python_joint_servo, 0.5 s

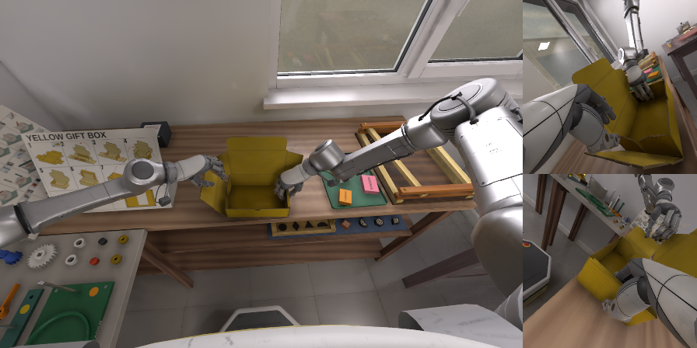R joints 76 47 -127 87 5 24 52, 558 -138 22, 1 6 -100, -10 99 6, 3, tips 18 44 132, 25 64 135, 7 62 134, -11 60 130. L joints 38 59 -65 99 -60 13 118, 572 116 136, 21 -38 -90, -45 78 -44, 26, tips 15 -29 134, 25 -72 135, 7 -72 135, -11 -72 131. Torso joints 809. Base. Camera 130 -5 701, 63 -5 -78, -8 -100 0
right.servo_j([1.335, 0.823, -2.212, 1.521, 0.088, 0.413, 0.903])
right.gripper.move(0.003)
right.move_thumb(0.018, 0.044, 0.132)
right.move_index(0.025, 0.064, 0.135)
right.move_middle(0.007, 0.062, 0.134)
right.move_ring(-0.011, 0.060, 0.130)
left.servo_j([0.663, 1.037, -1.137, 1.729, -1.039, 0.226, 2.063])
left.gripper.move(0.026)
left.move_thumb(0.015, -0.029, 0.134)
left.move_index(0.025, -0.072, 0.135)
left.move_middle(0.007, -0.072, 0.135)
left.move_ring(-0.011, -0.072, 0.131)
torso.move(0.809)
base.move(0.000, 0.000, 0.000)

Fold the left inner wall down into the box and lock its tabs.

right.servo_j([1.327, 0.815, -2.213, 1.509, 0.089, 0.415, 0.900])
right.gripper.move(0.000)
right.move_thumb(0.010, 0.070, 0.120)
right.move_index(0.022, 0.044, 0.126)
right.move_middle(0.006, 0.054, 0.130)
right.move_ring(-0.011, 0.058, 0.129)
left.servo_j([0.846, 1.050, -1.363, 1.691, -1.065, 0.010, 2.271])
left.move_index(0.025, -0.071, 0.135)
left.move_ring(-0.011, -0.073, 0.131)
